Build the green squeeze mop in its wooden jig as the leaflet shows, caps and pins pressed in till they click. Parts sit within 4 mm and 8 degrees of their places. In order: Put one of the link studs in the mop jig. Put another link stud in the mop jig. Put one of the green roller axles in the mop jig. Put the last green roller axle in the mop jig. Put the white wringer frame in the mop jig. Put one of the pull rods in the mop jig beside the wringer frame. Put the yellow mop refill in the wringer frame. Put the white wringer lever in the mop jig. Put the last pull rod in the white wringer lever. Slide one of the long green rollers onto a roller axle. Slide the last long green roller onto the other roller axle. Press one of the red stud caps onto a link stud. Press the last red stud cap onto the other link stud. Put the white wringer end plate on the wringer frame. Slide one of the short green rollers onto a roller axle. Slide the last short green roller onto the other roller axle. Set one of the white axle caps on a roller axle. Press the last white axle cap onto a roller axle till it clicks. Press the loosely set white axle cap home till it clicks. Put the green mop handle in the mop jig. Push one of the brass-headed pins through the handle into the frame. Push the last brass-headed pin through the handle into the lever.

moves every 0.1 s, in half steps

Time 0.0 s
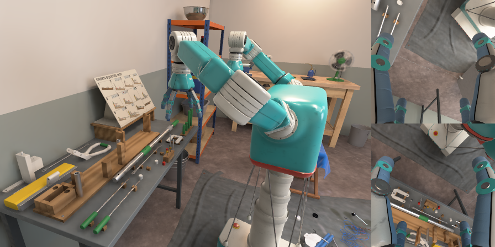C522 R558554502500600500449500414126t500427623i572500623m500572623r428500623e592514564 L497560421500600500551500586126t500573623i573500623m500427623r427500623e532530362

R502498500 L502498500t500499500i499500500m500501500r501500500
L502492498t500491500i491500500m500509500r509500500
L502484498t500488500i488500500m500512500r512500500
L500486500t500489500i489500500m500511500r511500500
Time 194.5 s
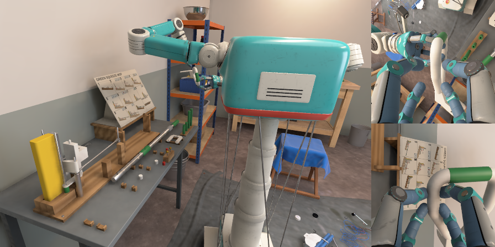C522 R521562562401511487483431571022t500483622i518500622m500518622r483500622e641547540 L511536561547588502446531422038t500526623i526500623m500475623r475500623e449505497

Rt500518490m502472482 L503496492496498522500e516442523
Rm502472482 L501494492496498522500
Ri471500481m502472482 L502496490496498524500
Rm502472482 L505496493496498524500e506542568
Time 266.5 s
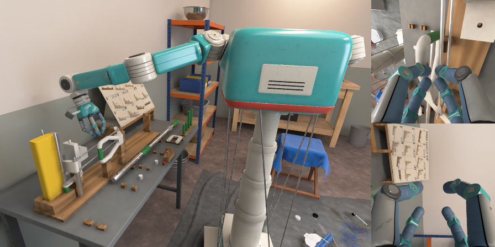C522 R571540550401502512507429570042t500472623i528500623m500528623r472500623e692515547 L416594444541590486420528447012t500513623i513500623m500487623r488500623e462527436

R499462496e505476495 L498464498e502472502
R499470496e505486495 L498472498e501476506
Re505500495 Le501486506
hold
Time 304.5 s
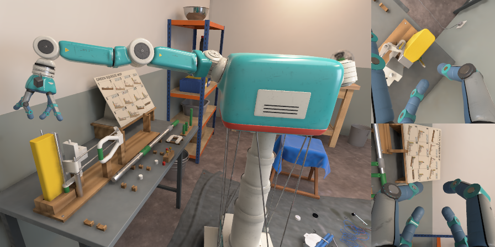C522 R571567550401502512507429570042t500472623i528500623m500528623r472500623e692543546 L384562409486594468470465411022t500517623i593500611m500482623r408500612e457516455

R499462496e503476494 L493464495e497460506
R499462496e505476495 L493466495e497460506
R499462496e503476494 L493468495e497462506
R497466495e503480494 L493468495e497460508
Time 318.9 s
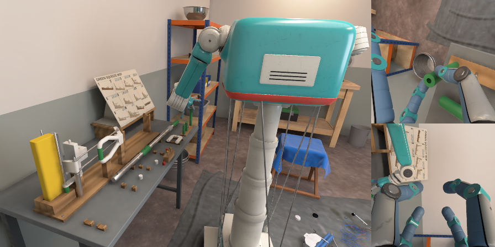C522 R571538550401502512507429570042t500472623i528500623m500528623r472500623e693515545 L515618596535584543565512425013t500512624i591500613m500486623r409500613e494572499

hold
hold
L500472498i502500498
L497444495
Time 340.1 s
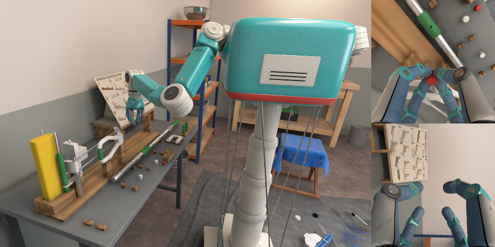C522 R571538550401502512507429570042t500472623i528500623m500528623r472500623e693515545 L443597481498600498598502478009t500510622i512500622m500488622r490500622e493552429

L418470402500510502500e478460476
L424476394500510502500e485468483
L428482391500508502500
L437488389499508504500
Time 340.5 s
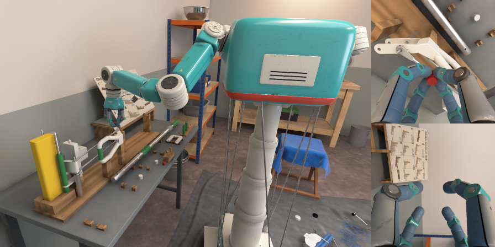C522 R571538550401502512507429570042t500472623i528500623m500528623r472500623e693515545 L426592458497600499596502472009t500510622i512500622m500488622r490500622e490544423

L442492386499510504500
L447496380499508504500e490478490
L453500380500508502500e489492502
L466506388500508502500e487492502
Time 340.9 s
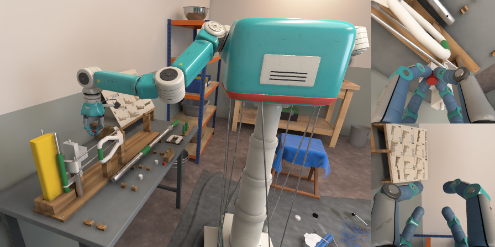C522 R571538550401502512507429570042t500472623i528500623m500528623r472500623e693515545 L415591433495600500594504466009t500510622i512500622m500488622r490500622e488538420

L472508399500506502500
L477508412500506502500
L481508425
L486508443498502502500
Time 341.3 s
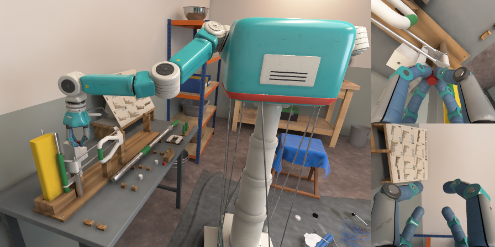C522 R571538550401502512507429570042t500472623i528500623m500528623r472500623e693515545 L410592414495600501592505462009t500510622i512500622m500488622r490500622e484534421

L490506457498502502500m501516491
L495504475m501516491
Lm501516491
Lm501516491
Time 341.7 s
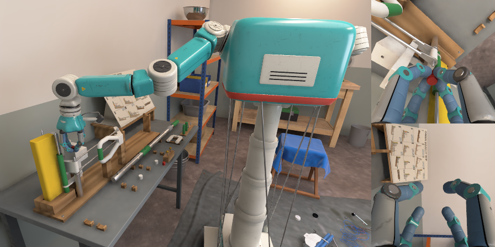C522 R571538550401502512507429570042t500472623i528500623m500528623r472500623e693515545 L409593409494600500592506461009t500510622i512500622m500488622r490500622e482533421

Lm501516491
Lm502516491
L498504498m502516491
L496508497m502516491
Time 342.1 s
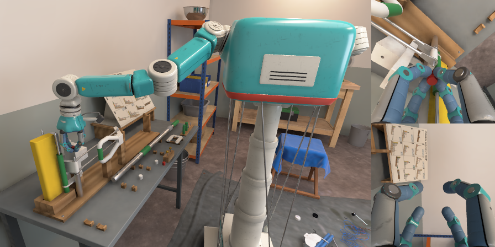C522 R571538550401502512507429570042t500472623i528500623m500528623r472500623e693515545 L409594409494600500592506461009t500510622i512500622m500488622r490500622e482533421

L496512497m502516491
L496512497m502516491
L497510495m502516491
L497510495m502516491
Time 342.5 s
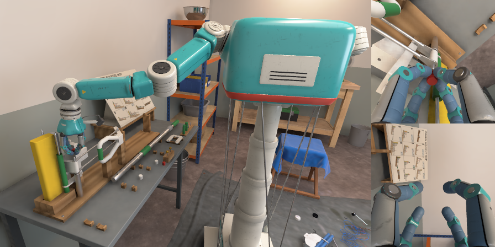C522 R571538550401502512507429570042t500472623i528500623m500528623r472500623e693515545 L409596409494600500592505461009t500510622i512500622m500488622r490500622e482534422

L496510497m502516491
L496510497m502516491
L496510497m502516491
L496512497m502516491
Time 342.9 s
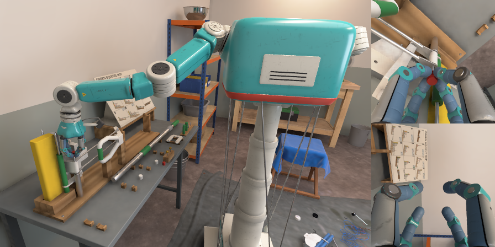C522 R571538550401502512507429570042t500472623i528500623m500528623r472500623e693515545 L409599408494600500592505461009t500510622i512500622m500488622r490500622e481534423

L498512498m502516491
L499512496m502516491
L499510496m502516491
L496506497m502516491
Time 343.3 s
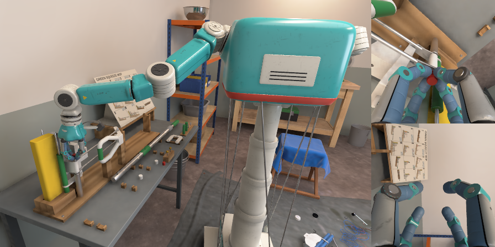C522 R571538550401502512507429570042t500472623i528500623m500528623r472500623e693515545 L409601408494600500592506461009t500510622i512500622m500488622r490500622e481535424

Lm502516491
Lm502516491
L499500496m502516491
Lm502516491
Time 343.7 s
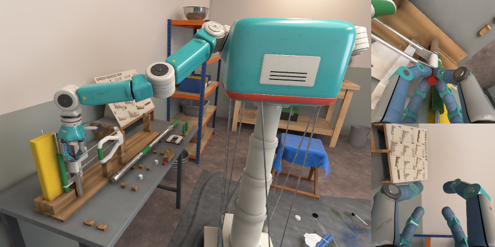C522 R571538550401502512507429570042t500472623i528500623m500528623r472500623e693515545 L409602408494600500592505461009t500510622i512500622m500488622r490500622e480535424

Lt501489494m502516491
L498502498t501483489i475500483m502524484r524500482
L498506498t501474479i464500467m502536468r535500466
L498508498t501470474i460500460m501539461r539500459
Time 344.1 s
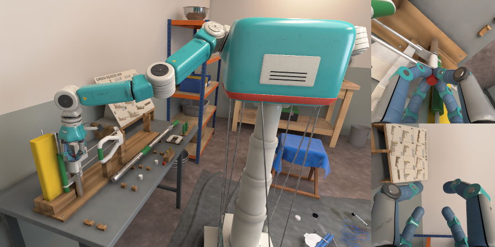C522 R571538550401502512507429570042t500472623i528500623m500528623r472500623e693515545 L409602408494600500592505461008t500509622i511500622m500488622r491500622e480536424

L496508497t501471474i461500459m501539460
L496510497t501471475i461500460m501539461
L498512498t501471475m501539461
L498516498t501472476m501539461
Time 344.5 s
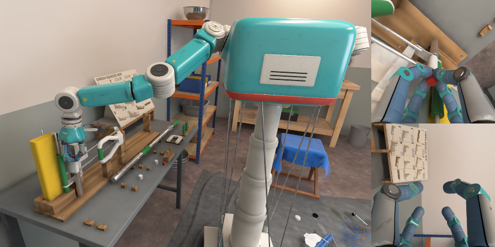C522 R571538550401502512507429570042t500472623i528500623m500528623r472500623e693515545 L409603408493600499592506460007t500508621i511500621m500488622r491500621e480536425

L499520496t501472476m501539461
L499522496t501472476m501539461
Lt501472476i462500462m501539461
hold
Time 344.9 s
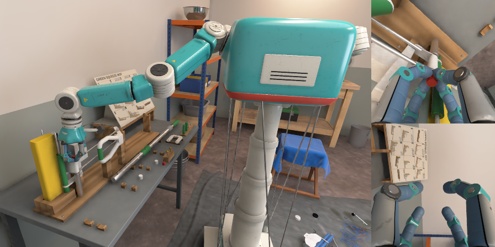C522 R572538550401502512507429570042t500472623i528500623m500528623r472500623e693515545 L409603408493600499592506460007t500508621i511500621m500488622r491500621e479536425

hold
L500526498
L500530498
L501534496
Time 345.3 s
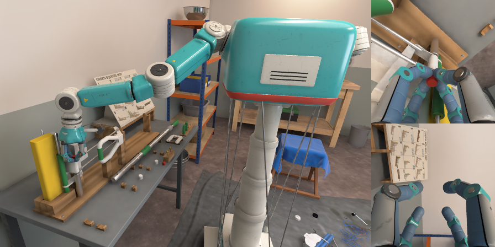C522 R572538550401502512507429570042t500472623i528500623m500528623r472500623e693515545 L409603408493600499592506460007t500508621i510500621m500489621r490500621e479536426

L501538496
hold
hold
hold
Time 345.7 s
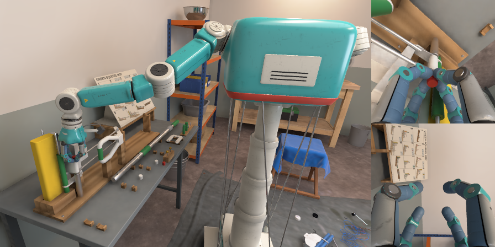C522 R572538550401502512507429570042t500472623i528500623m500528623r472500623e693515545 L409604408493600499592507460007t500508621i510500620m500489621r490500621e479536426

L501540496
L501544496
L501548496
L501550496
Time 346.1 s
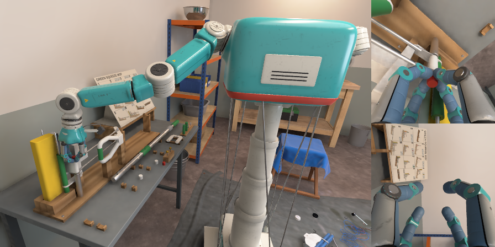C522 R572538550401502512507429570042t500472623i528500623m500528623r472500623e693515545 L409604408492600499591507460006t500508621i510500620m500489621r490500621e479536426

hold
hold
L501552496
L501554496
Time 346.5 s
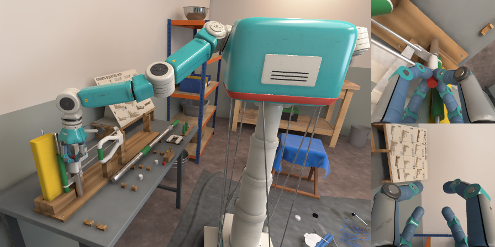C522 R573538550401502512507429570042t500472623i528500623m500528623r472500623e693515545 L409604408492600499591507460006t500508621i510500619m500488621r490500621e479536426

hold
hold
L500544498
L500534498
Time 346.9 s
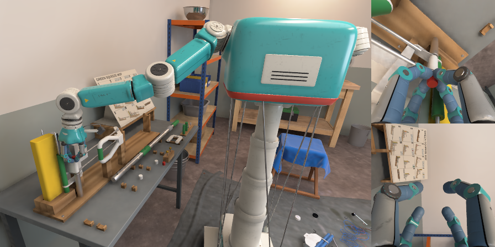C522 R572538550401502512507429570042t500472623i528500623m500528623r472500623e693516545 L409604408492600499591507460006t500508621i510500619m500489621r490500621e479536426

L501524496
L501516496
L500506498
L500498498
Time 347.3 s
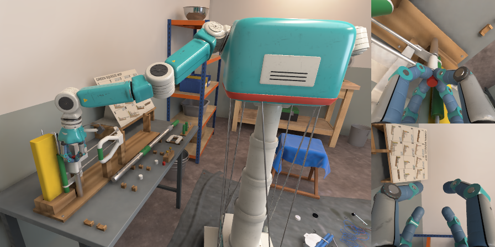C522 R571538550401502512507429570042t500472623i528500623m500528623r472500623e693515545 L409603408493600499592506460007t500509621i511500620m500489621r491500621e480536425

L500498498
hold
hold
hold
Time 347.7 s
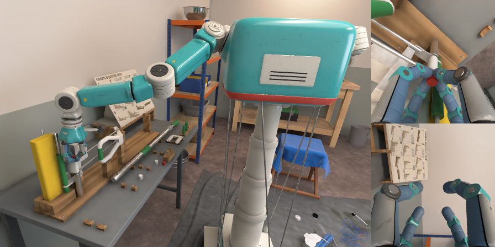C522 R571538550401502512507429570042t500472623i528500623m500528623r472500623e693515545 L409603408494600500592505461007t500509621i511500621m500489621r491500621e480536425

L496498497
hold
Lt500471475i461500461
hold
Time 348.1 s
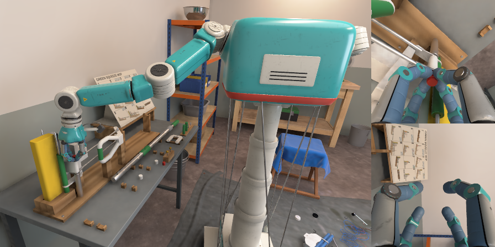C522 R571538550401502512507429570042t500472623i528500623m500528623r472500623e693515545 L409603409494600500592505461007t500509621i511500621m500489621r491500621e480536425

hold
L499492496
L499484496
hold
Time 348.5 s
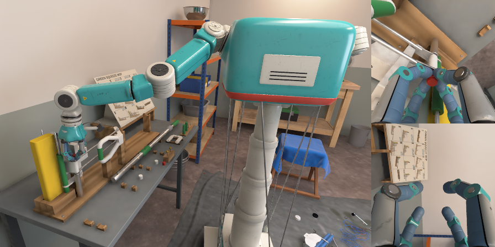C522 R571538550401502512507429570042t500472623i528500623m500528623r472500623e693515545 L409601408494600500592505461007t500509621i511500621m500489621r491500621e481535424

hold
hold
L496504497
L496506497
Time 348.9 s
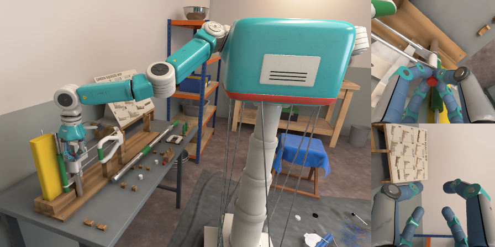C522 R571538550401502512507429570042t500472623i528500623m500528623r472500623e693515545 L409601408494600500592505461007t500509621i511500621m500489621r491500621e481535424

L498508498
L498510498
L499510496
L496510497
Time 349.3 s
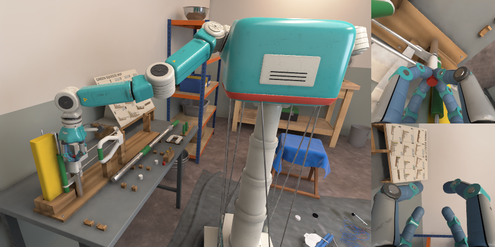C522 R571538550401502512507429570042t500472623i528500623m500528623r472500623e693515545 L409603408494600500592505461007t500509621i511500621m500489621r491500621e480536425

L496510497
L498514498
L498518498
L501520496
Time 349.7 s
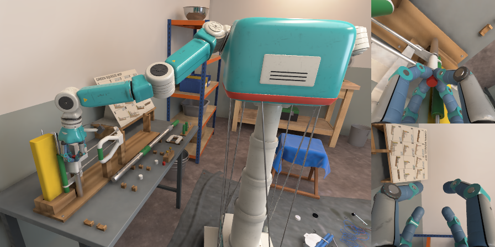C522 R572538550401502512507429570042t500472623i528500623m500528623r472500623e693515545 L409603408493600499592506460007t500509621i511500621m500489621r491500621e480536425

hold
L500520498
hold
Li462500462
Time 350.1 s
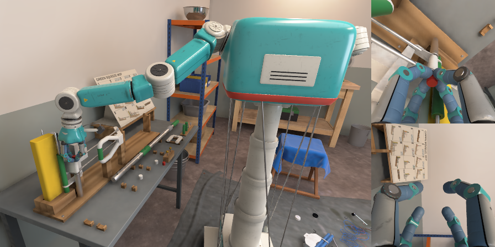C522 R572538550401502512507429570042t500472623i528500623m500528623r472500623e693515545 L409603408493600499592506460007t500509621i511500621m500489621r491500621e480536425

hold
L501524496
L501526496
L500530498
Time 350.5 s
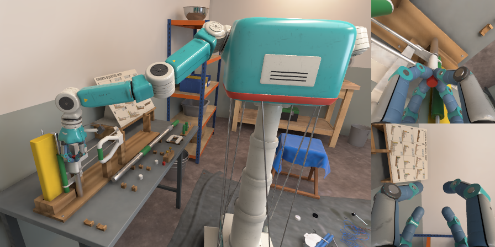C522 R572538550401502512507429570042t500472623i528500623m500528623r472500623e693515545 L409604408493600499592506460007t500508621i511500620m500489621r491500621e479536425

L500534498
L501536496
L501540496
Li462500464
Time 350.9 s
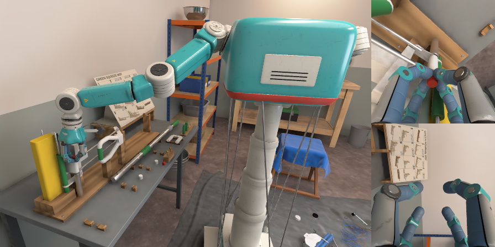C522 R572538550401502512507429570042t500472623i528500623m500528623r472500623e693515545 L409604408493600499592507460007t500508621i510500620m500489621r490500621e479536426

hold
hold
L501542496
L501544496
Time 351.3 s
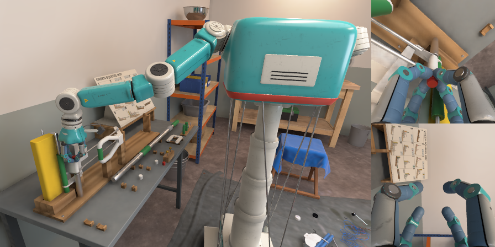C522 R572538550401502512507429570042t500472623i528500623m500528623r472500623e693515545 L409604408492600499591507460007t500508621i510500620m500489621r490500621e479536426

L501548496
L501550496
hold
hold
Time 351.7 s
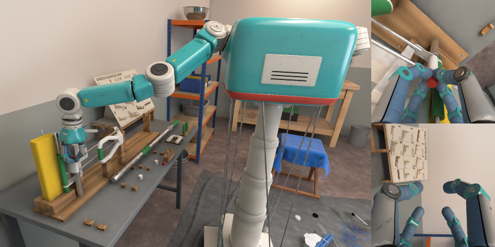C522 R573538550401502512507429570042t500472623i528500623m500528623r472500623e693515545 L409604408492600499591507460006t500508621i510500619m500489621r490500621e479536426

L501552496
L503554496
hold
hold
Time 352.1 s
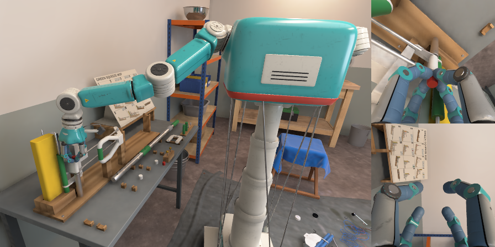C522 R573538550401502512507429570042t500472623i528500623m500528623r472500623e693515545 L409604408492600499591507460006t500508621i510500619m500489621r490500621e479536426

L501544496
L501534496
L501524496
L502516498
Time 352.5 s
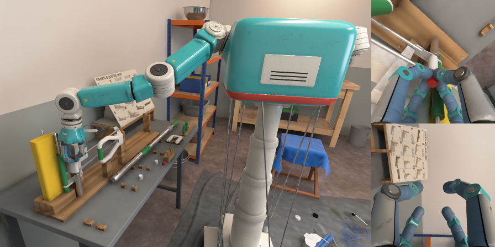C522 R572538550401502512507429570042t500472623i528500623m500528623r472500623e693515545 L409604408493600499592506460007t500508621i510500620m500489621r490500621e479536426

L500506498
L500498498
hold
Li461500461
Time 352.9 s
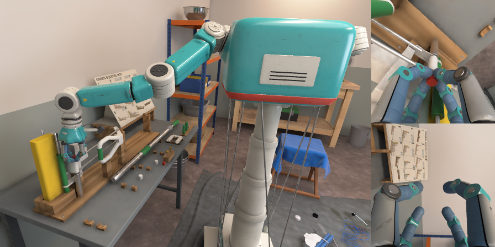C522 R571538550401502512507429570042t500472623i528500623m500528623r472500623e693515545 L409603408494600500592505461007t500509621i511500621m500489621r491500621e480536425

hold
hold
L496498497
L497496495
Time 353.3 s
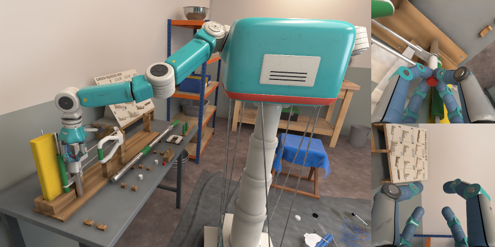C522 R571538550401502512507429570042t500472623i528500623m500528623r472500623e693515545 L409603409494600500592505461007t500509621i511500621m500489621r491500621e480536425

hold
L498500498
hold
hold
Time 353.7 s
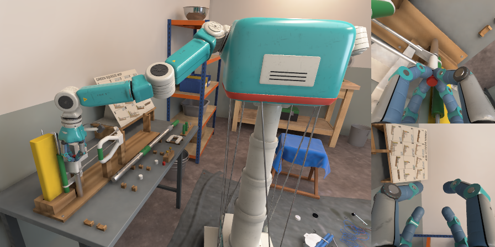C522 R571538550401502512507429570042t500472623i528500623m500528623r472500623e693515545 L409603409494600500592505461007t500509621i511500621m500489621r491500621e480536424

hold
L497492495
L499486496
L498490498
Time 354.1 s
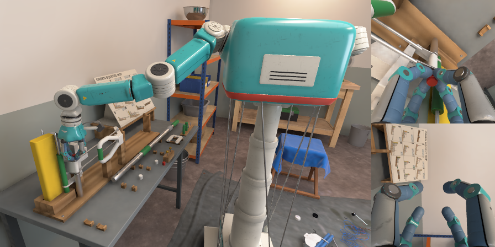C522 R571538550401502512507429570042t500472623i528500623m500528623r472500623e693515545 L409601408494600500592505461007t500509621i511500621m500489621r491500621e481535424

hold
hold
L496500497
hold
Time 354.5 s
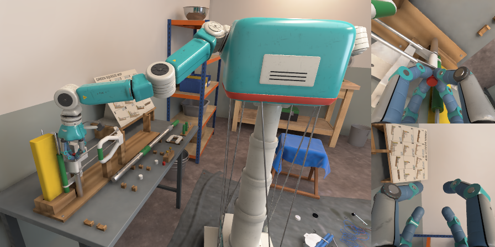C522 R571538550401502512507429570042t500472623i528500623m500528623r472500623e693515545 L409601408494600500592505461007t500509621i511500621m500489621r491500621e481535424

L498502498
L498506498
L499510496i461500460r538500461
L497512495
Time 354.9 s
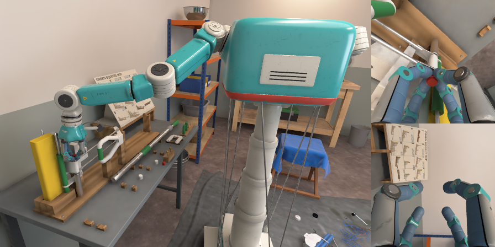C522 R571538550401502512507429570042t500472623i528500623m500528623r472500623e693515545 L409602408494600500592505461007t500509621i511500621m500489621r491500621e481535424

L496512497
L496512497
L498514498
L498518498
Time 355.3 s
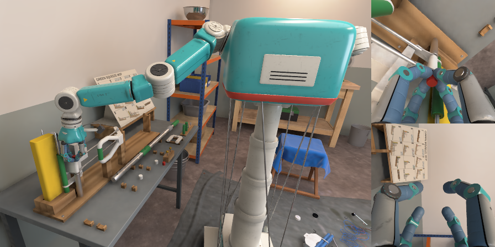C522 R571538550401502512507429570042t500472623i528500623m500528623r472500623e693515545 L409603408493600499592506460007t500509621i511500621m500489621r491500621e480536425

L500520498
L500520498
hold
hold
